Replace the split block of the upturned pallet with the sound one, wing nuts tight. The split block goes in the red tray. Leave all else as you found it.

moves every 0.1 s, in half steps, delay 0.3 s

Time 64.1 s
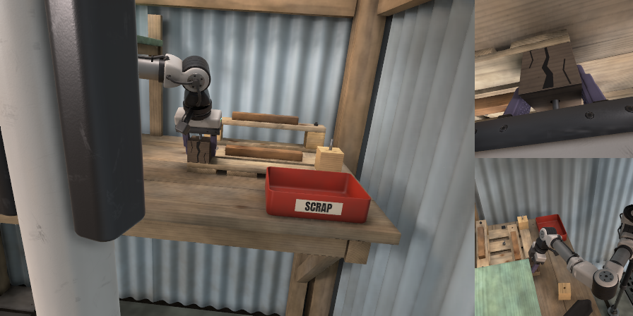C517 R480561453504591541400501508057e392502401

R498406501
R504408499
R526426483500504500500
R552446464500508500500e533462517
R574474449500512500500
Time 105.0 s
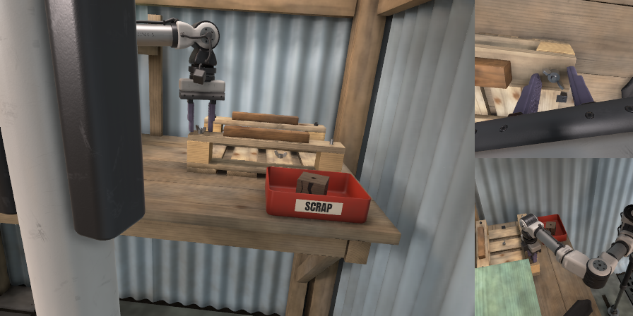C517 R479545450500600500403500475039e400494407

R569456537500460500500e572468535
R593478548498446501500e596478545
R604496555498440501500e609484545
R608508555500436500500
R610516555501436502500
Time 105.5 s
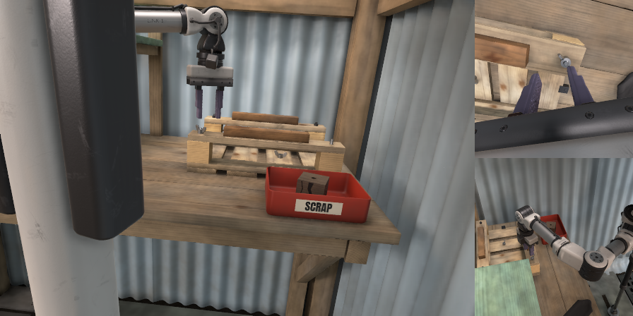C517 R491535457501600499412500453039e412487413

R609526551501436502500
R608536547500436500500
R605546544500434500500e620522514
R600556541501438502500e621526505
R591568536501444502500e615534499
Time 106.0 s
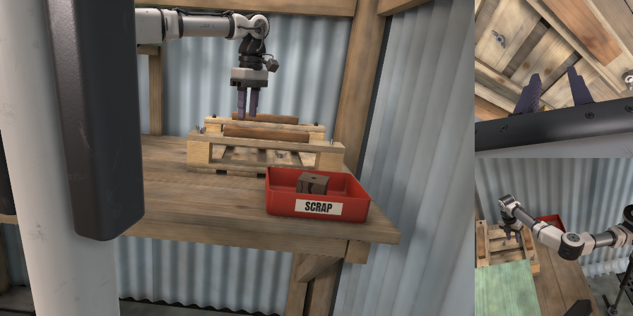C517 R515538469500600499445499416039e442489422

R572574527502454499500
R543566517502472499500
R518548509502488499500
R505526503
hold
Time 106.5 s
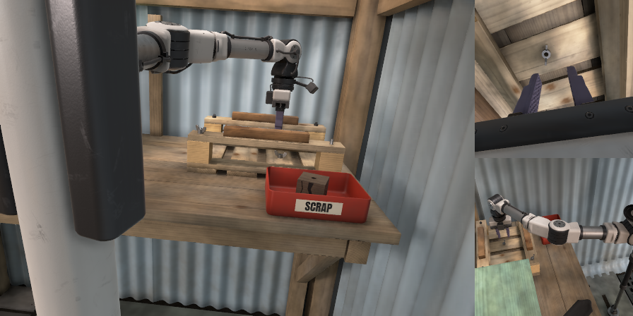C517 R537553478501600498490499401039e467497422

hold
R498500501
R498502501
R499518503
R499538503
R499548503
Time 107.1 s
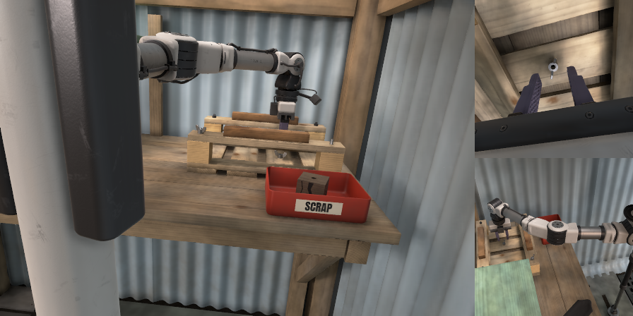C517 R538558479501600499492499400039e467499422

R501544502
R500528500
hold
hold
hold
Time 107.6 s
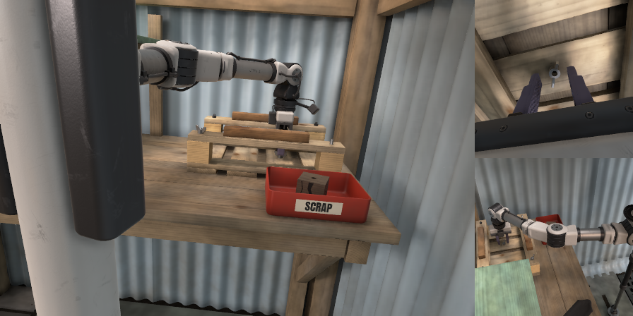C517 R538567479501600499492499400039e468504422

hold
R500500500500500500461
hold
hold
hold
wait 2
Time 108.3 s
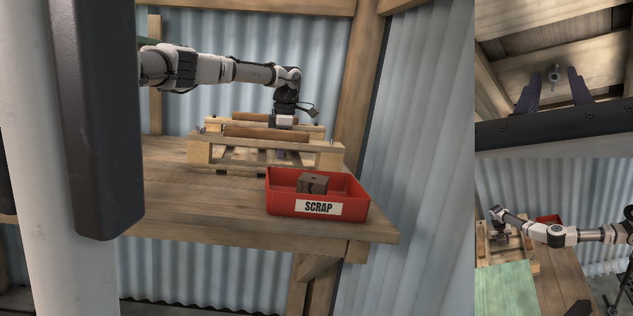C517 R538567479501600499492499400028e467505422

R500494500
R500478500
R500454500e502470499
R500426500e503458497
R503406497e506448494
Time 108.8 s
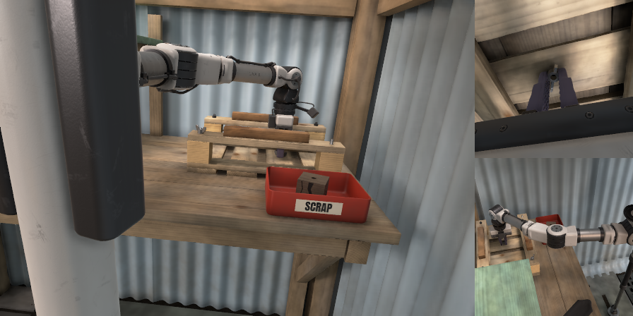C517 R538567479501600499492499400015e467504422

R509396489
R520396477
R533408458
R544428442
R554448428e519466488
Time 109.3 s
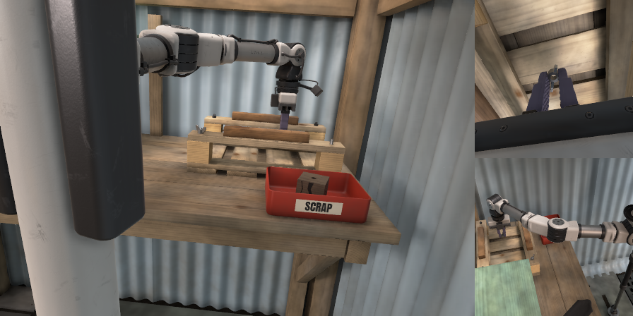C517 R539546478501600499492499400015e469492421

R562466419e524472488
R565478414e525480488
R565486414e530492490
R561492417e530492488
R554498428
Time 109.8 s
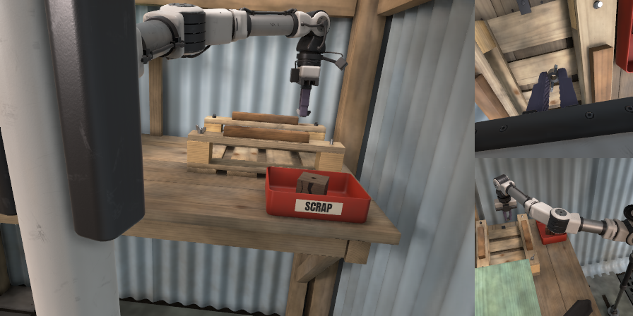C517 R552531462501600499492499400015e474484418

R537510450
R521518474
R508514491
hold
hold
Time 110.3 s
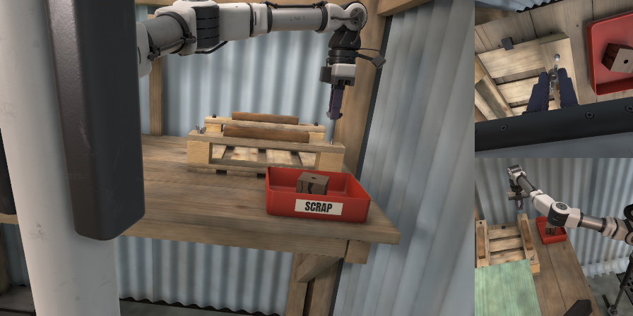C517 R565531445501600499492499400015e480484416

hold
R498514501
R494530500
R494542500
R496540501
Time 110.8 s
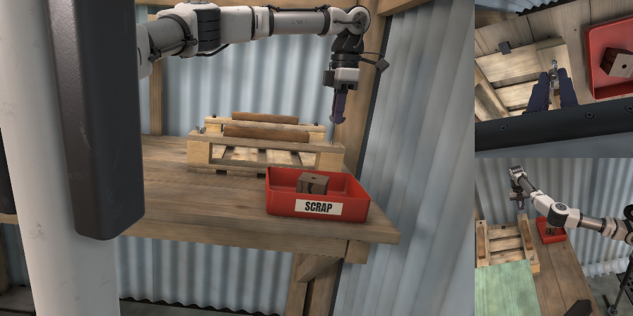C517 R565533444501600499492499400015e480485417

R498530501
R500520500e496504501
R500514500
R500512500
hold
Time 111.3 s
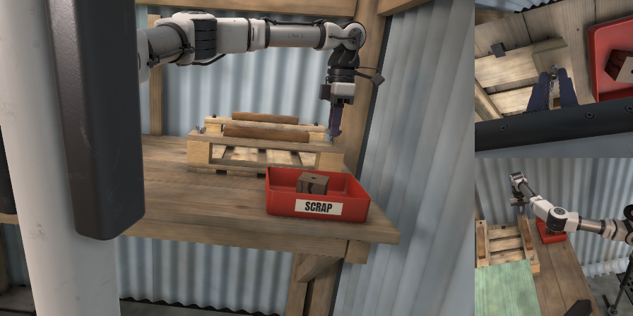C517 R564541444501600499492499400015e478489418

hold
R500500500
hold
hold
R500506500
R500510500500500500535
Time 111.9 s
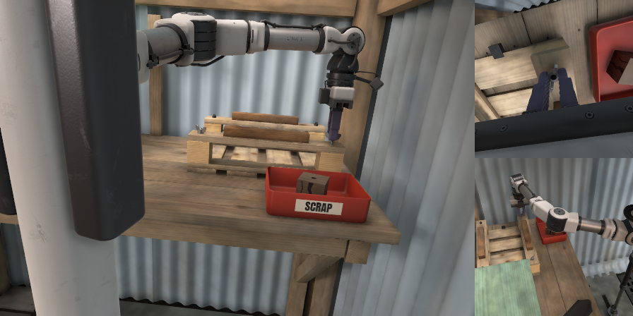C517 R564543444501600499492499400015e478490418

R500510500
hold
hold
hold
hold
R503500497
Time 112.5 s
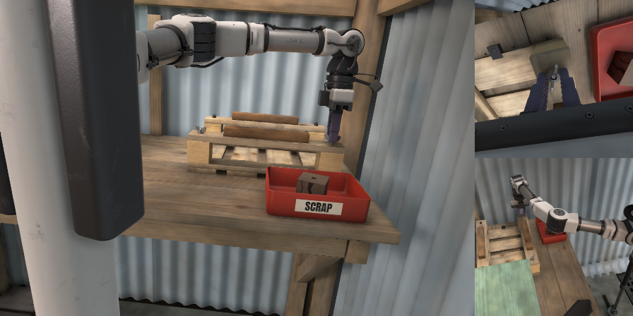C517 R564545444501600499492499400033e478490418

R522500482
R538500462
R532500450e522492491
R511500448
R480498458
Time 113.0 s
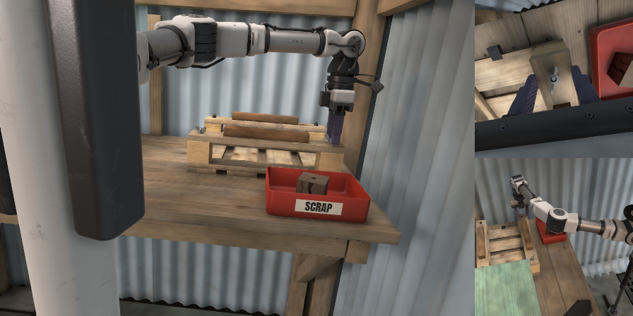C517 R567545442501600499492499400050e481491417

R459498469
R444498489
R440500511
R454500532e463496510
R477500545e484498503
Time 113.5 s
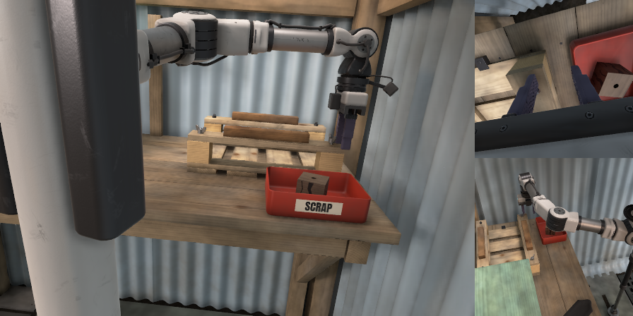C517 R564545432501600499492499400050e474489419

R508500546e518502496
R532502540
R551502521
R559502500
R551500475
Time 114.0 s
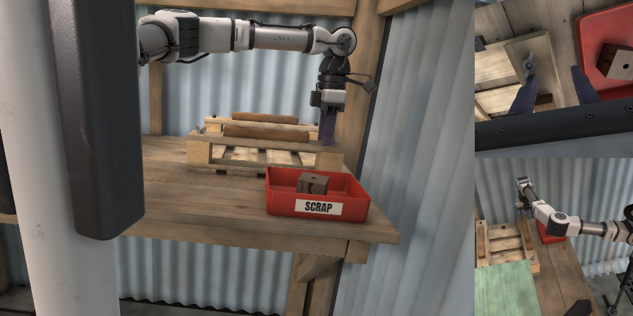C517 R560544441501600498492498400049e472489420

R535500459
R506500452e494490500
R481500454e469486508
R455500470e448486515
R443498491
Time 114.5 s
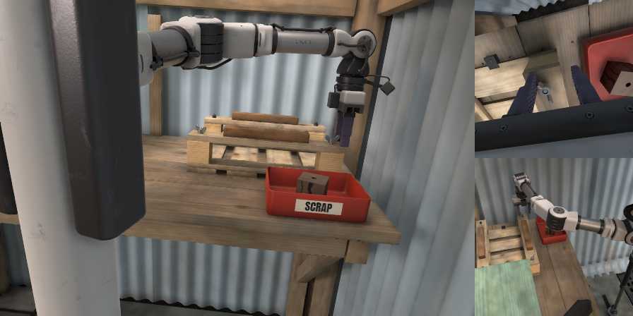C517 R570545437501600499492499400050e481490417

R445500518
R457500535
R483500545
R507500546
R534502535
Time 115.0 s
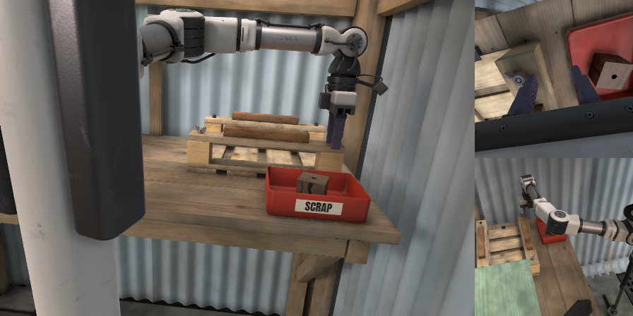C517 R559545434501600499492499400050e469489420

R554502518e560502483
R560502491
R552500473
R528500457
R504498453
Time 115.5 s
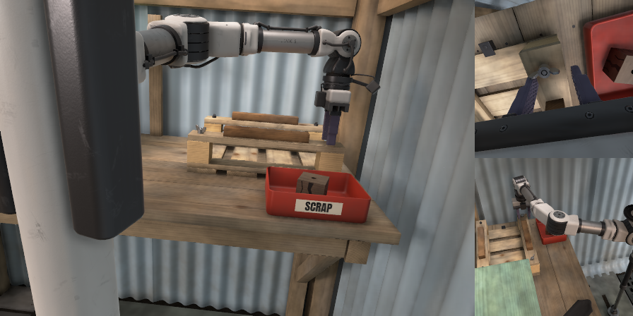C517 R566545442501600498492499400050e479490418

R473498461
R452500474e446486515
R441500498
R442500517
R459500536
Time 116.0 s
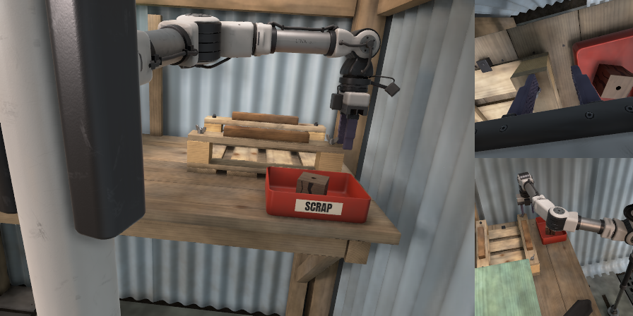C517 R567545433501600499492499400050e476489419

R486500547
R519500544
R541502535
R555502514e566502483
R558502492e561498480
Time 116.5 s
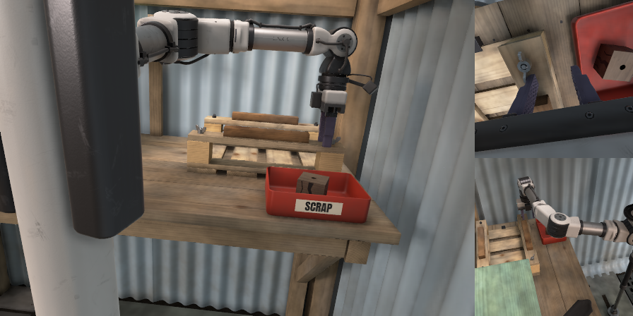C517 R558545439501600498492499400049e470490420

R546500468
R526500456
R495498453
R470498459500500500500
R448498477
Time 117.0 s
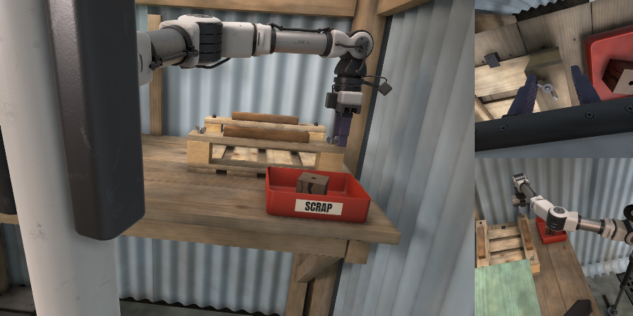C517 R570545438501600499492499400050e481490417

R441500498e440490515
R447500524e451492512
R465500541e468498506
R493502549e503508501
R519502544e530508495
